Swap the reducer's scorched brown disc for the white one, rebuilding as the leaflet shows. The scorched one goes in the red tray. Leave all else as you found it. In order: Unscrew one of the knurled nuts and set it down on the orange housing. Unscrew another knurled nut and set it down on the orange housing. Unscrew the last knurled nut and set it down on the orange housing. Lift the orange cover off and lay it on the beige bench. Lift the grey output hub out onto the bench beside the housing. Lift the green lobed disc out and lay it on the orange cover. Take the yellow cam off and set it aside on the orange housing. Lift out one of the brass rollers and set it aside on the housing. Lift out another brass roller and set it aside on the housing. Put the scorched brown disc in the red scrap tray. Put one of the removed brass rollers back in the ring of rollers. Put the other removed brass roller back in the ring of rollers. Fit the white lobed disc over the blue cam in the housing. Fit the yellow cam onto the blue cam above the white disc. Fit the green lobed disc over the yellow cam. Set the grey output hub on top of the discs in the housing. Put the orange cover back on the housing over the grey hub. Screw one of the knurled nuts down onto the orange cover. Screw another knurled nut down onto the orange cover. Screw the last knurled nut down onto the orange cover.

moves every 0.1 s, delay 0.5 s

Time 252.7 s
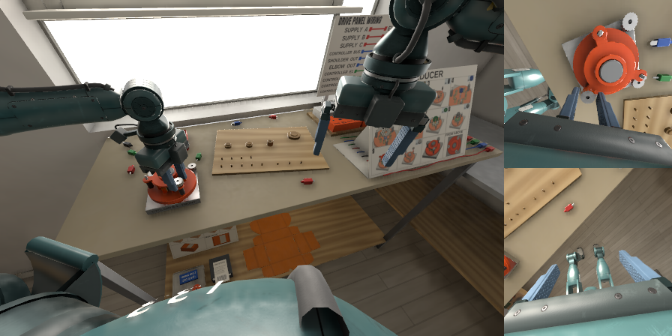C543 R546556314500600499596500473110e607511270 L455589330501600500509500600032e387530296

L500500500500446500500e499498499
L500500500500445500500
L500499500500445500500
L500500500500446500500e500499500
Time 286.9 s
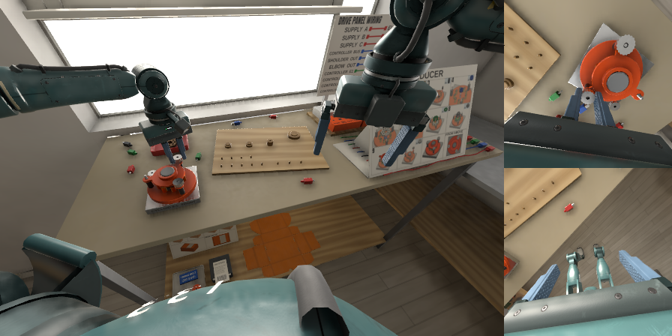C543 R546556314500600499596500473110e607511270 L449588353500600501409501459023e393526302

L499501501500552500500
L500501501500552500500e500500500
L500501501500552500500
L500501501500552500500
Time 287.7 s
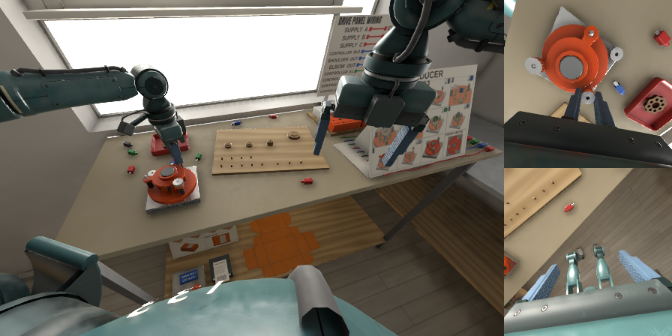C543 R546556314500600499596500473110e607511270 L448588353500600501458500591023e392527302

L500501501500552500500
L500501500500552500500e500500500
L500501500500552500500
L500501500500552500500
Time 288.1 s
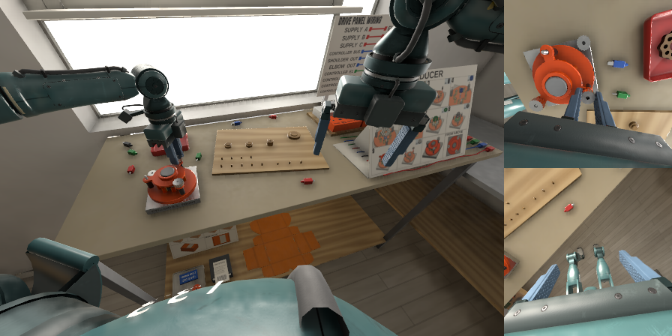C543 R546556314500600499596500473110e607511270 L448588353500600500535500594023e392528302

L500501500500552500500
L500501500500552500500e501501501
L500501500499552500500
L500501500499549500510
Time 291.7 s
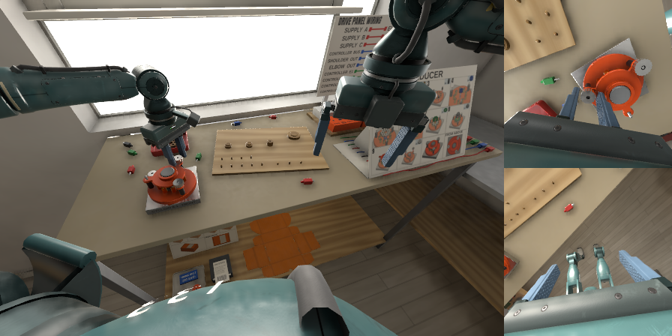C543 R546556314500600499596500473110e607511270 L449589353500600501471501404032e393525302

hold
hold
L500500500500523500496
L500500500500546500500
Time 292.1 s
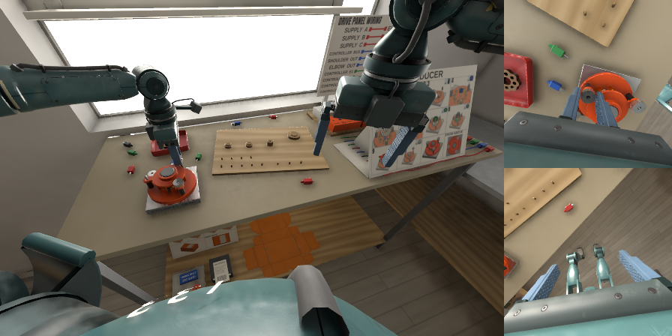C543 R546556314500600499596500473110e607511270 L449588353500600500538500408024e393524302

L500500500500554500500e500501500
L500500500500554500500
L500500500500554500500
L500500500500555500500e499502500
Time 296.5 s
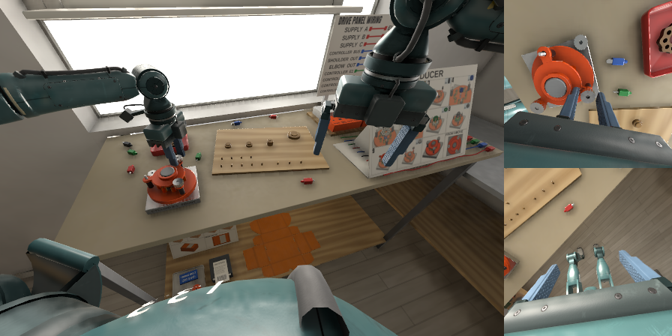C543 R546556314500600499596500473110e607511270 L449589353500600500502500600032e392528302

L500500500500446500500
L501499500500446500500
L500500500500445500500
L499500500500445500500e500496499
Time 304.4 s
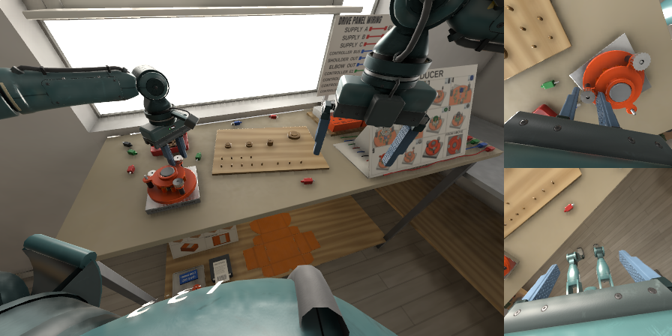C543 R546556314500600499596500473110e607511270 L449589353500600501462501408032e393525302

hold
hold
L500500500500500500496
hold
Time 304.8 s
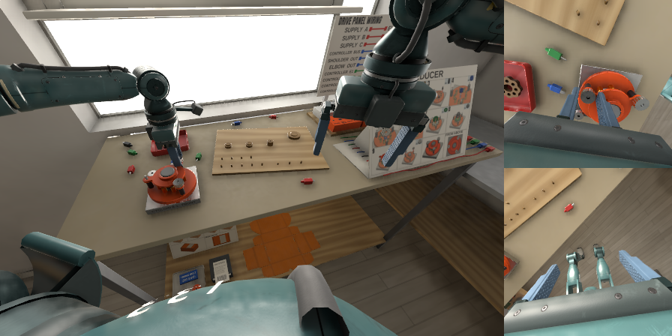C543 R546556314500600499596500473110e607511270 L449589353500600500536500407026e393524302

hold
L500500500500523500500
L500500500500546500500e500501500
L500500500500554500500
L500500500500554500500
L500500500500555500500e499502500
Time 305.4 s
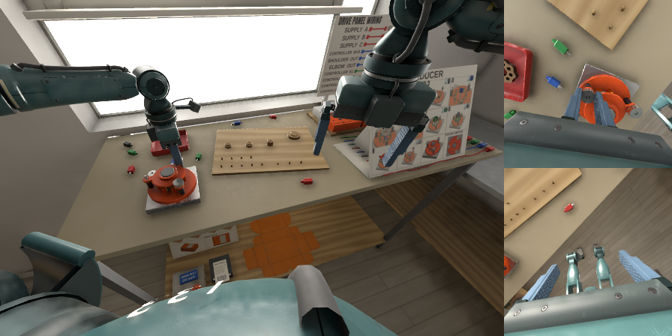C543 R546556314500600499596500473110e607511270 L449589353500600500541500409023e393524302

L500500500500555500500
L500500500500555500500
L500500500500555500500e500501500
L500500500500555500500
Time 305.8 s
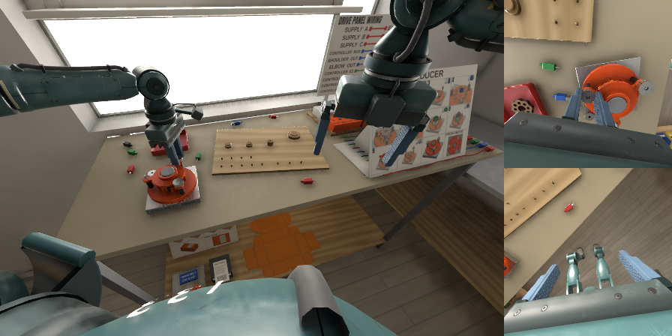C543 R546556314500600499596500473110e607511270 L449589353500600501468501405023e393525302

L500500500500555500500
L500500500500555500500e500500500
L500500500500555500500
L500500500500554500500
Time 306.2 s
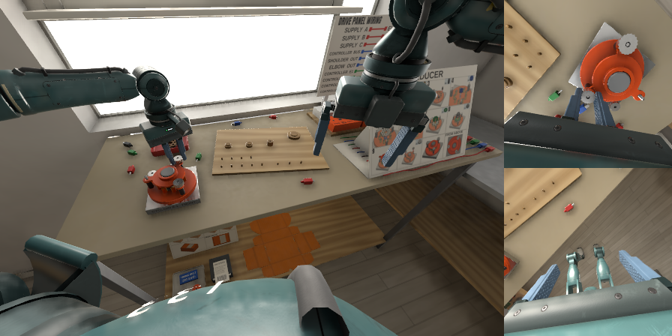C543 R546556314500600499596500473110e607511270 L449589353500600501409501459023e393526302

L500500500500554500500
L500500500499555500500e500500500
L500500500499555500500
L500500500500554500500
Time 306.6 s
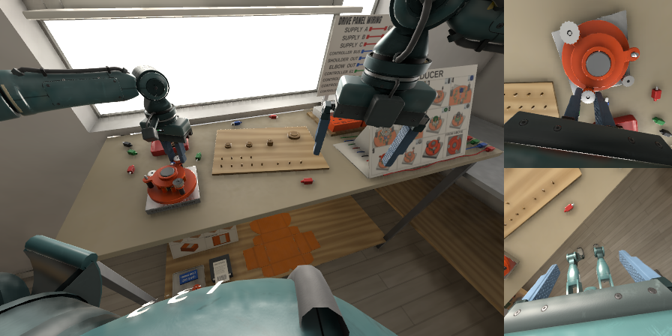C543 R546556314500600499596500473110e607511270 L449589353500600501408500539023e393527302

L500500500500555500500
L500500500500555500500e500500500
L500500500500555500500
L500500500500555500500
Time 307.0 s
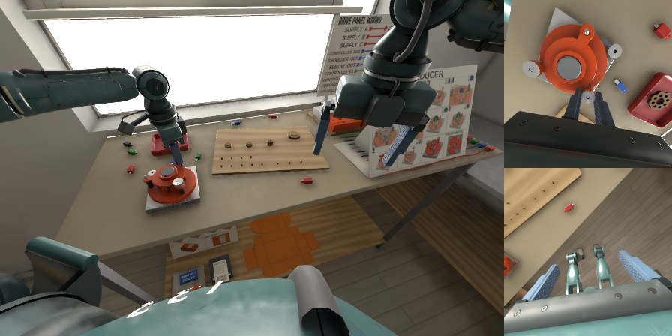C543 R546556314500600499596500473110e607511270 L449589353500600500466500594023e393527302

L500500500500555500500e500500500
L500500500500554500500
L500500500499554500500
L500500500499555500500
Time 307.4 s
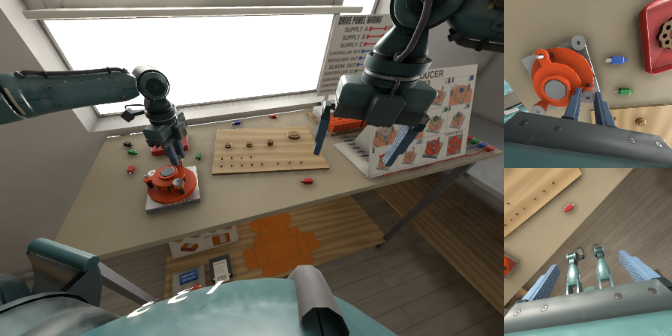C543 R546556314500600499596500473110e607511270 L449589353500600500546500589023e392528302

L500500500500555500500e500500500
L500500500500555500500
L500500500500551500510
L500500500500531500509
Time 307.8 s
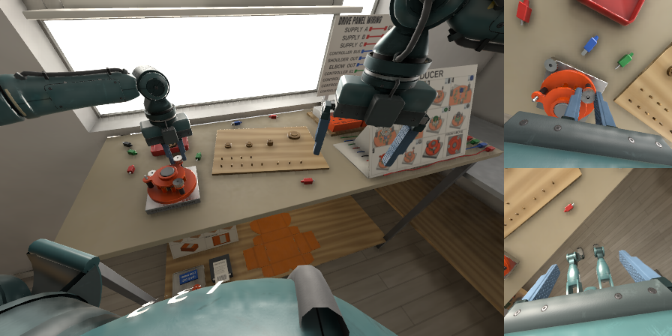C543 R546556314500600499596500473110e607511270 L449589353500600500596500527023e392529302

L500500500500506500500
L500500500500479500500e500498500
L499500500500459500500
L500500500500450500500e500496499
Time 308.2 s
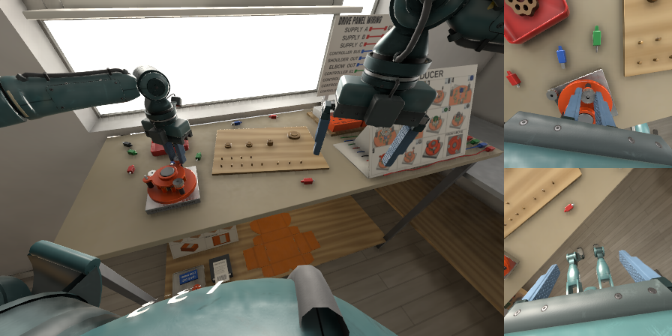C543 R546556314500600499596500473110e607511270 L449589353500600500586500449024e392530303

L500501500500449500500
L500499500500450500500
L500500500500449500500
L500500500500449500500e501496500
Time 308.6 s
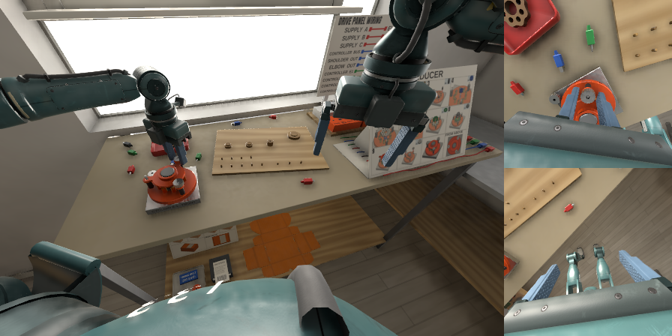C543 R546556314500600499596500473110e607511270 L449589353500600500595500470033e392530303

L500500500500449500500
L500500500500449500500
L500501500500449500500
L500500500500450500500e500498500
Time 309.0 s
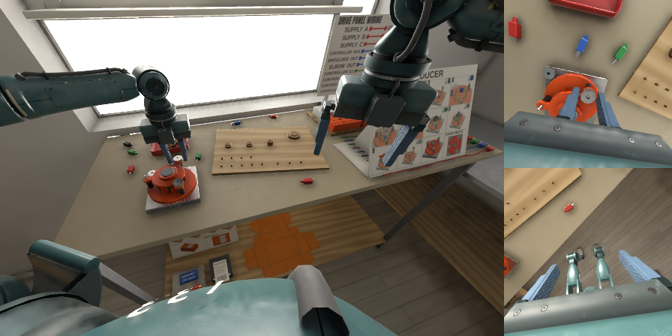C543 R546556314500600499596500473110e607511270 L449589353500600500590500545032e392529302

L500500500500450500500
L500500500500449500500
L500500500500449500500e501497500
L500499500500449500500
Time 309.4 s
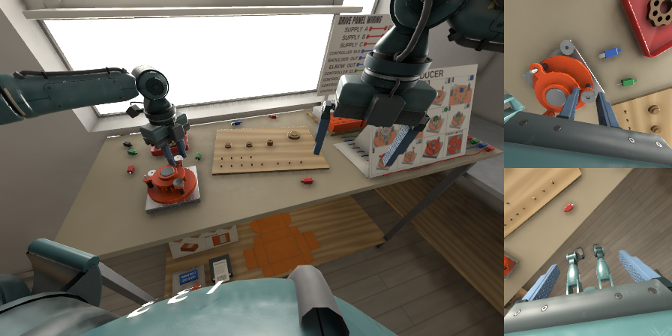C543 R546556314500600499596500473110e607511270 L449589353501600500533500594032e392529302

L500499500500449500500
L500500500500449500500e501497500
L500501500500449500500
L501500500500450500500
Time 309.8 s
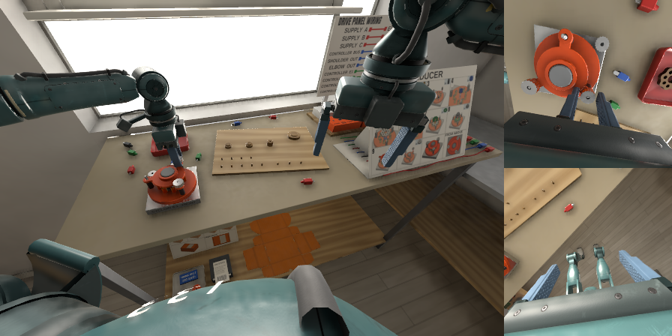C543 R546556314500600499596500473110e607511270 L449589353501600501459500591032e392528302

L500500500500450500500e501496500
L500500500500449500500
L500500500500449500500
L500500500500449500500
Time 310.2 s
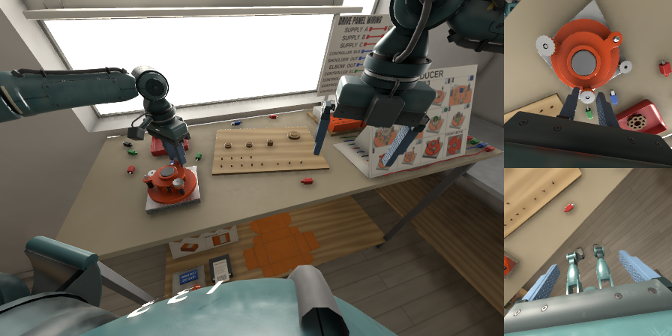C543 R546556314500600499596500473110e607511270 L449589353501600501407500537032e392527302

L500500500500452500488e501497500
L500500500500469500500
L500500500500492500500
L500500500500520499500
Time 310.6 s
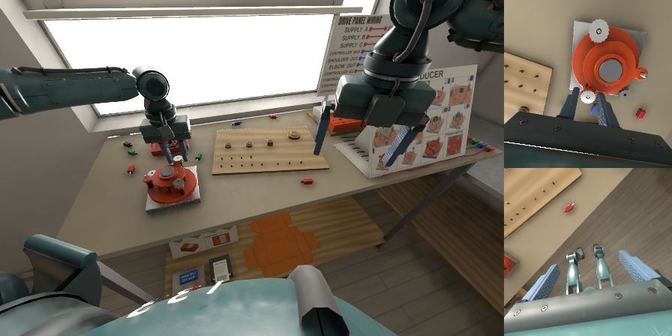C543 R546556314500600499596500473110e607511270 L449589353500600501407501463032e393526302

L500500500500543500500
L500500500500552500494e500500500
L500500500500554500500
L500500500500554500500
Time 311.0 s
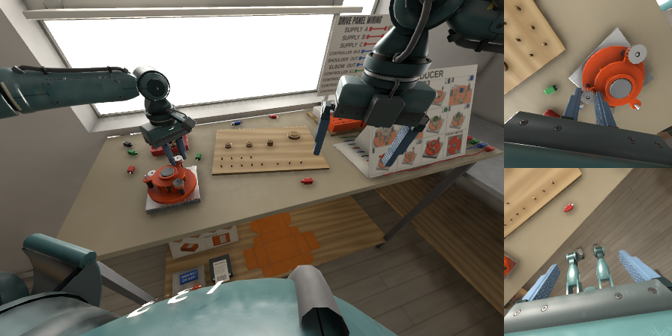C543 R546556314500600499596500473110e607511270 L449589353500600501433501426024e393525302

L500500500500554500500
L500500500500554500500e500501500
L500500500500554500500
L500500500500554500500
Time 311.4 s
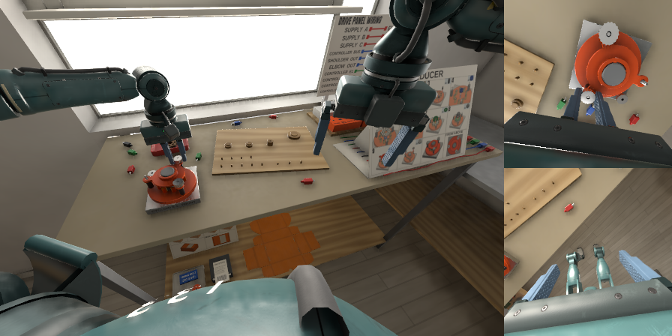C543 R546556314500600499596500473110e607511270 L449589353500600501401501488024e393526302

L500500500500554500500e500499500
L500500500500554500500
L500500500500554500500
L500500500500554500500
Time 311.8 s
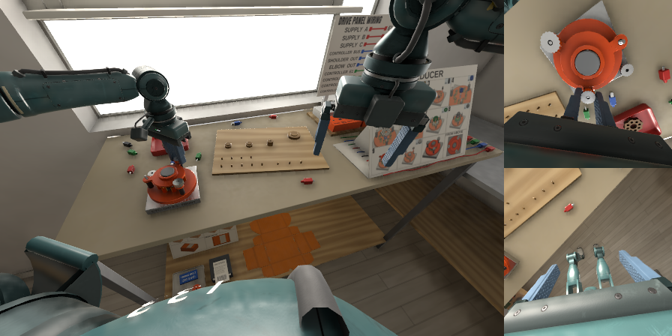C543 R546556314500600499596500473110e607511270 L449589353501600501423500564024e392527302

L500500500500550500500
L500500500500531500500
L500500500500511500500
hold
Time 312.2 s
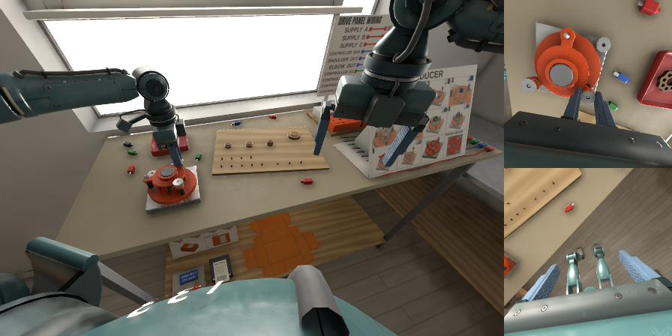C543 R546556314500600499596500473110e607511270 L449589353501600501494499600024e392528302

hold
L500500500500509500500e501496500
L500500500500519500500
L500500500500522500500
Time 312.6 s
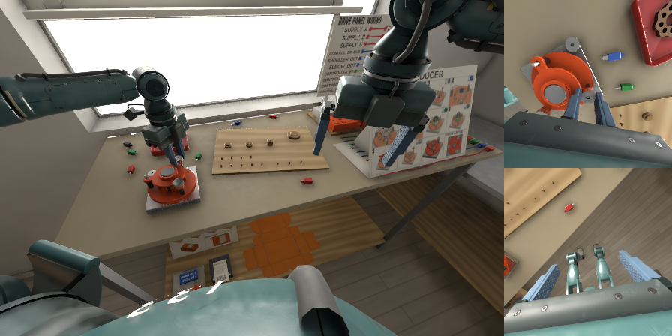C543 R546556314500600499596500473110e607511270 L449589353501600500541499591024e392529302

L500500500500522500500
L500500500500522500500
L500499500500522500500
L500500500500522500500
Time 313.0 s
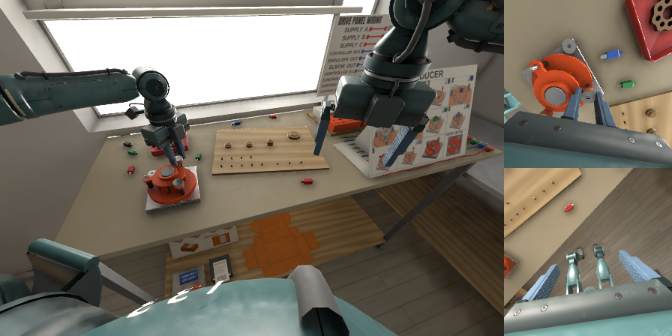C543 R546556314500600499596500473110e607511270 L449589353501600500553499585024e392528302

L500500500500522500500
L500500500500522500500
L500500500500521500500e501496500
L500500500500500500500e500500500
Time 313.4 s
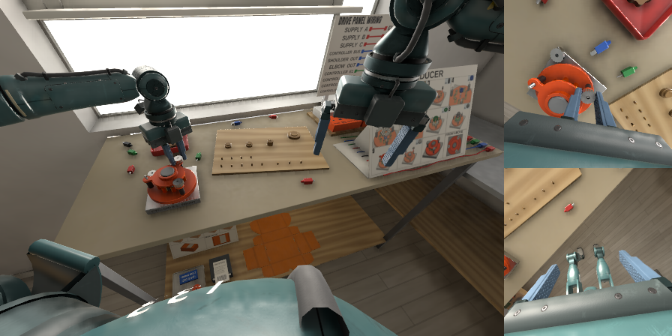C543 R546556314500600499596500473110e607511270 L449589353501600500578499563024e392529302

hold
hold
hold
hold
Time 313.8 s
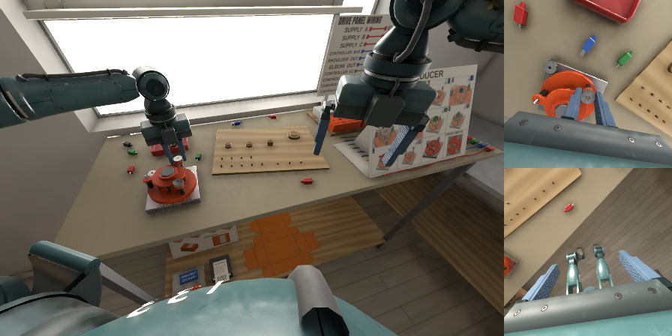C543 R546556314500600499596500473110e607511270 L449589353501600500594499535024e392529302

hold
L500500500500500500510
hold
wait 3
L500496500
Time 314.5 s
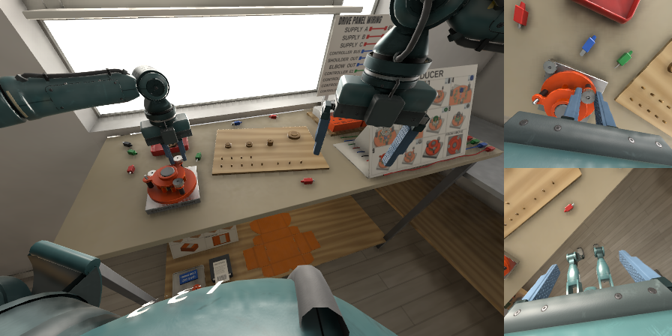C543 R546556314500600499596500473110e607511270 L449589353501600500591499542024e392530302

L500488500
L498483500500495500500
L495481499500487500500
L493485499500475500500
L493491499500463500500
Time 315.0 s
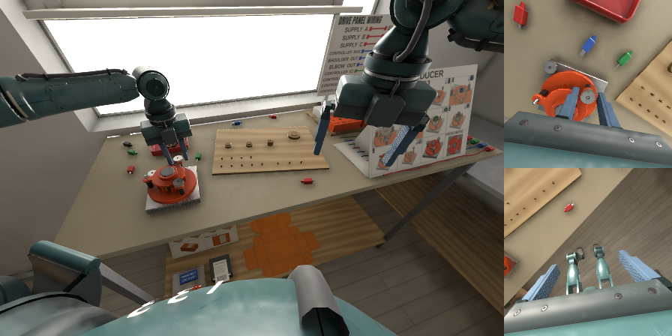C543 R546556314500600499596500473110e607511270 L449589353501600500591499542034e392530302

L493496499500457501500e497497496
L493498499500454501500e497497496
L492499498500453500500e496499495
L491501498500454500500e496500495
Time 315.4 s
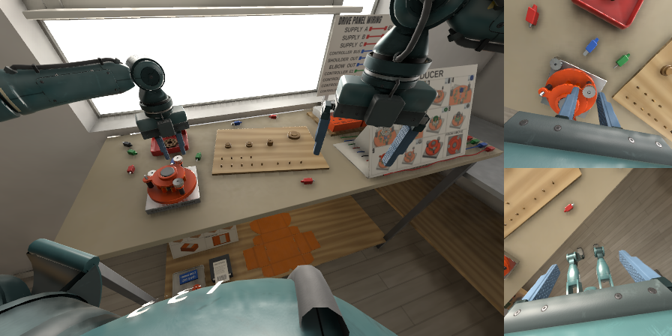C543 R546556314500600499596500473110e607511270 L447582353501600501584499554034e391528301

L491500498500454500500e496500495
L491500498500454500500
L491500498500454500500
L491500499500454501500
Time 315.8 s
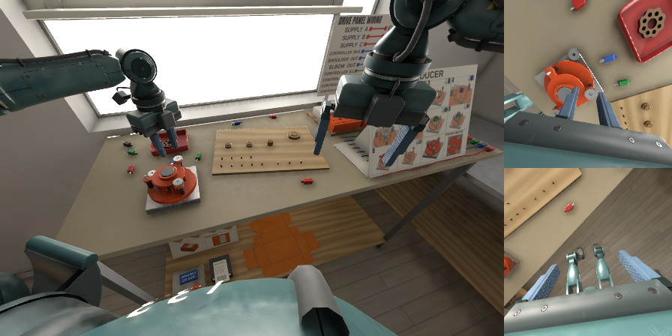C543 R546556314500600499596500473110e607511270 L444580353500600501534499594034e389528299

L491500499499454501500
L491500498500453500500e496498494
L491500498500454500500
L492500498500454500500
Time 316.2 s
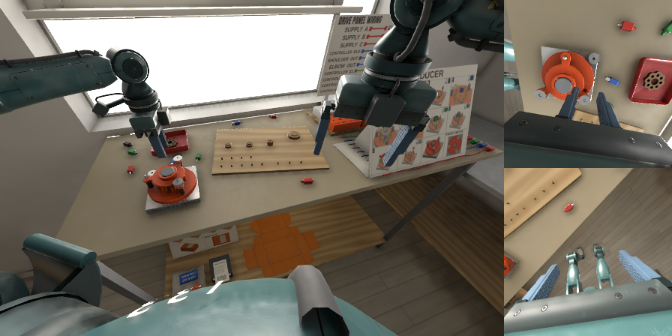C543 R546556314500600499596500473110e607511270 L440580352500600501465499594034e387528296

L491501499500454500500
L491500499500454500500
L492500498500454500500
L492501498500453500500e496500494
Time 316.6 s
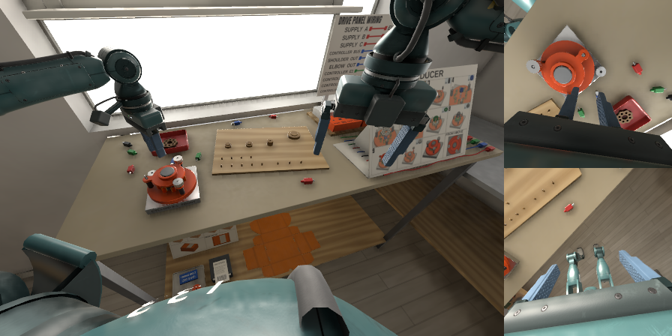C543 R546556314500600499596500473110e607511270 L436580351500600500413500549034e386528294

L492502499501454500500e496500494
L494502499501454500500e496501494
L494508499500461500500
L493515499500472500500
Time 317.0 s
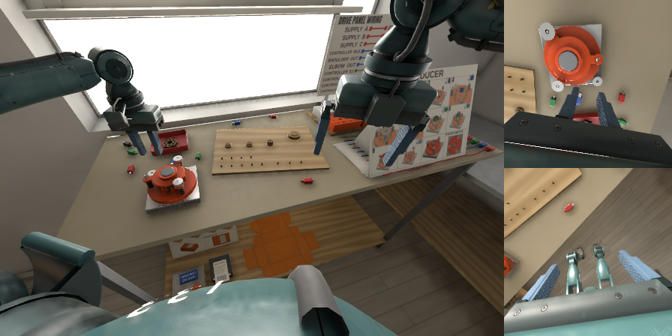C543 R546556314500600499596500473110e607511270 L432580351500600500402500482034e384530292

L494522498500484501500
L497526499
L499524500
L500519500
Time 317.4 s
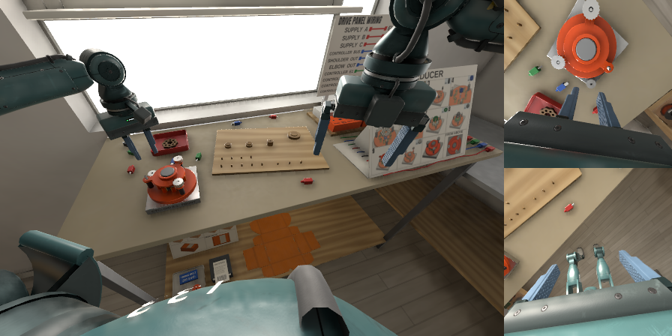C543 R546556314500600499596500473110e607511270 L429581350501600501435501424034e382531290

L501512500
hold
L500501500
hold
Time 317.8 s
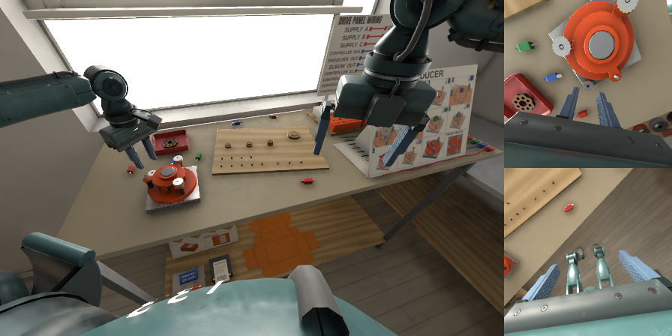C543 R546556314500600499596500473110e607511270 L427591350500600500452500412034e381533289

hold
L500501500
L500504500500500499500
L499509500
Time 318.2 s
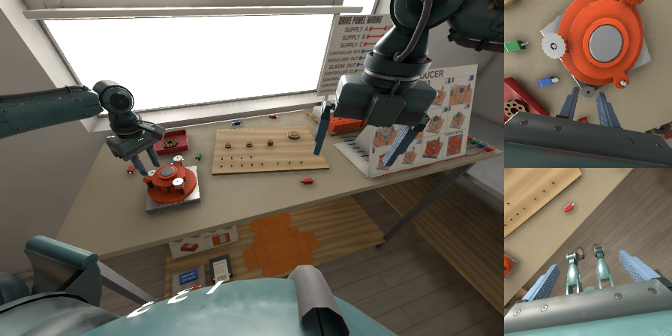C543 R546556314500600499596500473110e607511270 L427595350500600501452501412034e381534289

L499512500
L500511500
L500507500
hold
L500500500
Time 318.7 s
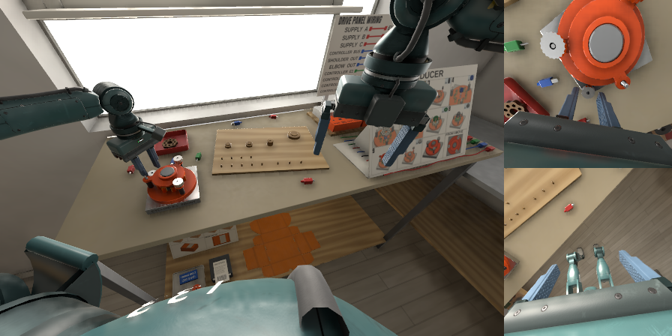C543 R546556314500600499596500473110e607511270 L427597350501600501452501412034e381534289

L500499500500500500486
hold
L500500500
hold
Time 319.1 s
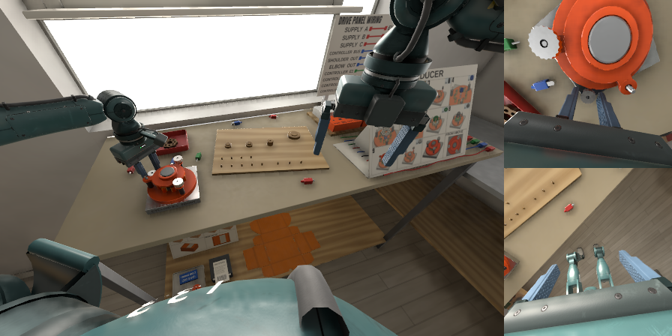C543 R546556314500600499596500473110e607511270 L427600350501600501452501412034e381535290

hold
L500500500500500500496
hold
hold
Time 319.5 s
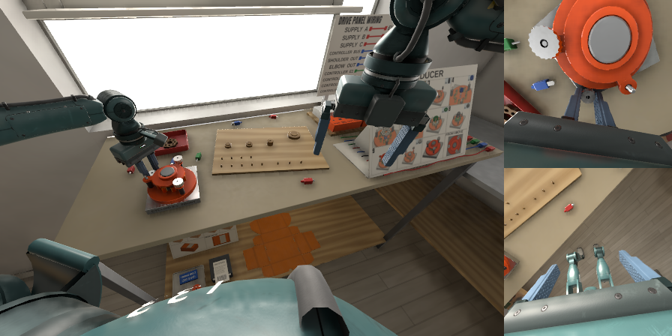C543 R546556314500600499596500473110e607511270 L427600350501600501452501412023e381535290

hold
L500487500
L500473500
L500464500
L500462500499499500500e501491500
L502469497499495500500e501491500
L504480492500489500500e499495497
L506491485500479500500
L507497479500469500500
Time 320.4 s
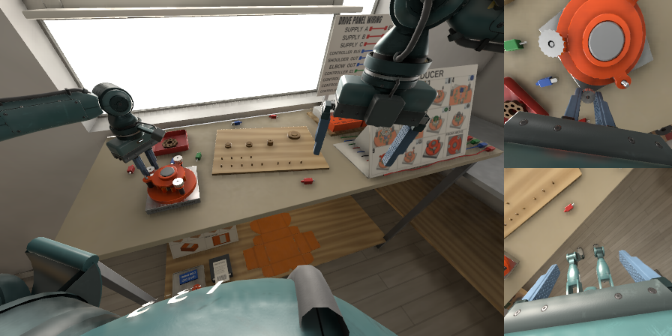C543 R546556314500600499596500473110e607511270 L427593350501600501452501412023e381534289

L508500477500466500500
L508502478500467500500
L507507483499476500500
L504511490499486500500
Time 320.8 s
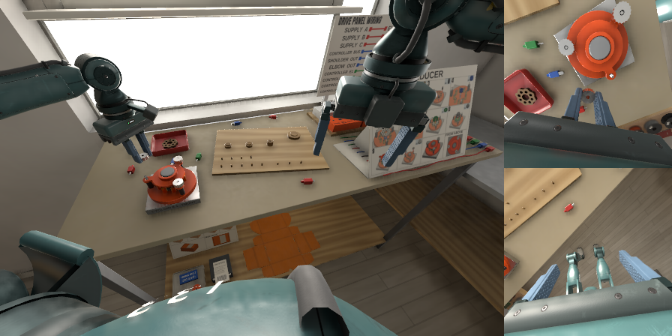C543 R546556314500600499596500473110e607511270 L428581347501600501463501407023e380532287

L502509495500494500500
L501505498
hold
hold
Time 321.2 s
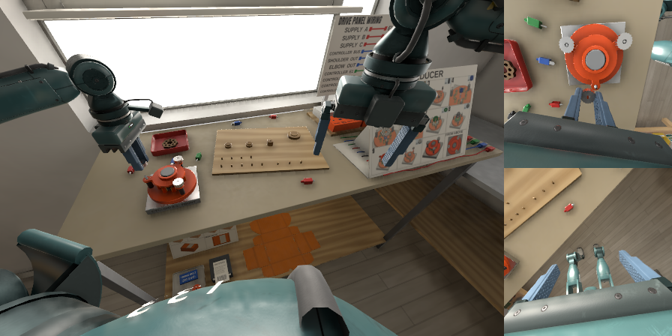C543 R546556314500600499596500473110e607511270 L431582338501600501510501401023e378535283

hold
hold
hold
L499501501
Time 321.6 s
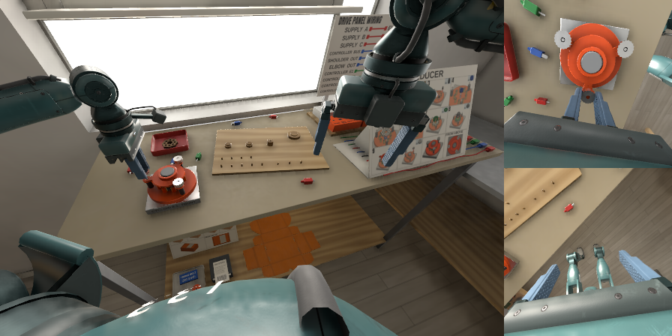C543 R546556314500600499596500473110e607511270 L432585336501600501518501402023e378535282

L498502501
L498503501
L499503500
L500504500
L500505500
L500505500
L500505500
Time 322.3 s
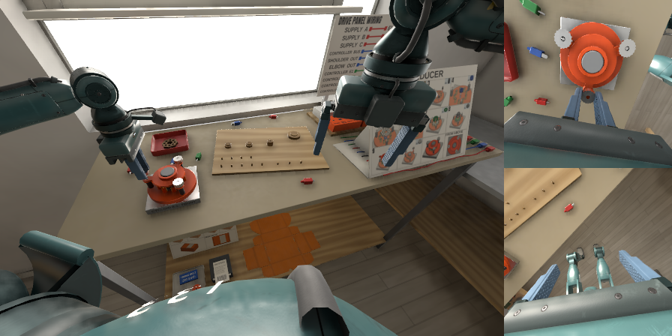C543 R546556314500600499596500473110e607511270 L431586336501600501518501402023e377536282

hold
hold
L499502500
hold
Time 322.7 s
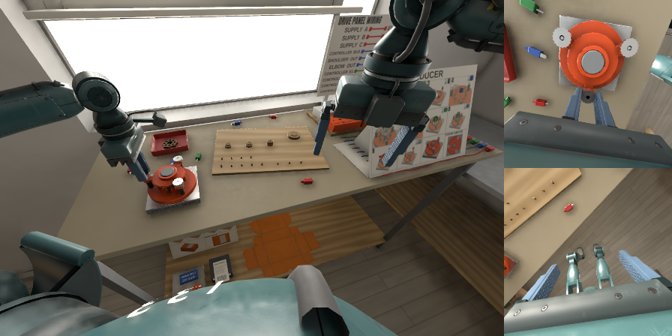C543 R546556314500600499596500473110e607511270 L431588336501600501518500402023e377536282

hold
L499502501500521500500
L499501500500543500500
L499501500500551500500
L499501500500552500500
L499501501500552500500
L499501501500553500500
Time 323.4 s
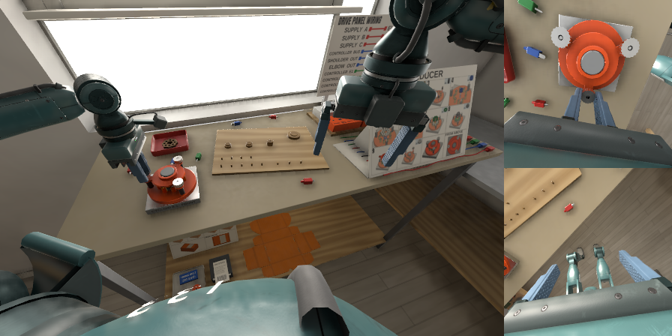C543 R546556314500600499596500473110e607511270 L431588336501600501514501401023e377536282

L499501501500552500500
L499501501500552500500
L499501501500552500500e501498500
L499501501501552500500
